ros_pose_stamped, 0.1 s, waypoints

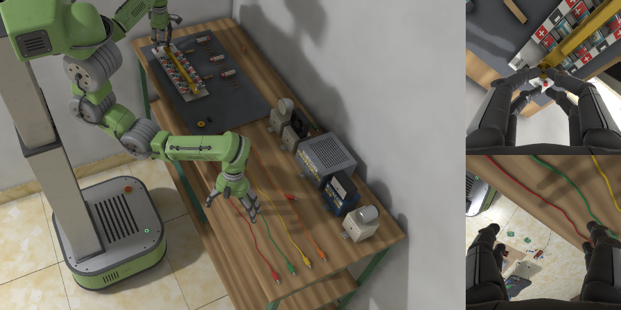R 329 -540 92, 1 -11 -99, 63 -77 9, 126, tips 18 -74 147, 18 74 147, -18 74 147, -18 -74 147. L 445 304 74, 2 0 -100, -70 -72 -1, 6, tips 18 10 146, 18 -11 146, -18 -11 146, -18 12 147. Base. Camera -50 -1109 1206, 33 52 -78, 88 -47 6
right_pose: {position: {x: 0.3289, y: -0.5402, z: 0.0918}, orientation: {x: 0.940, y: 0.336, z: -0.016, w: 0.054}}
right_gripper: {position: 0.1261}
right_thumb: {thumb_x: 0.0184, thumb_y: -0.0738, thumb_z: 0.1467}
right_index: {index_x: 0.0184, index_y: 0.0737, index_z: 0.1467}
right_middle: {middle_x: -0.0184, middle_y: 0.0737, middle_z: 0.1467}
right_ring: {ring_x: -0.0184, ring_y: -0.0737, ring_z: 0.1467}
left_pose: {position: {x: 0.4450, y: 0.3038, z: 0.0738}, orientation: {x: -0.926, y: 0.377, z: -0.007, w: 0.004}}
left_gripper: {position: 0.0055}
left_thumb: {thumb_x: 0.0181, thumb_y: 0.0104, thumb_z: 0.1456}
left_index: {index_x: 0.0184, index_y: -0.0112, index_z: 0.1459}
left_middle: {middle_x: -0.0184, middle_y: -0.0109, middle_z: 0.1463}
left_ring: {ring_x: -0.0184, ring_y: 0.0115, ring_z: 0.1468}
base: {forward: 0.0000, left: 0.0000, turn_left: 0.000}

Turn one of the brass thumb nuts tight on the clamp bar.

right_pose: {position: {x: 0.3305, y: -0.5397, z: 0.0919}, orientation: {x: 0.940, y: 0.337, z: -0.014, w: 0.054}}
left_pose: {position: {x: 0.4567, y: 0.3089, z: 0.0638}, orientation: {x: -0.720, y: 0.694, z: 0.001, w: 0.001}}
left_gripper: {position: 0.0082}
left_thumb: {thumb_x: 0.0191, thumb_y: 0.0124, thumb_z: 0.1466}
left_index: {index_x: 0.0184, index_y: -0.0121, index_z: 0.1466}
left_middle: {middle_x: -0.0184, middle_y: -0.0111, middle_z: 0.1464}
left_ring: {ring_x: -0.0184, ring_y: 0.0120, ring_z: 0.1462}
base: {forward: -0.0002, left: 0.0001, turn_left: 0.000}
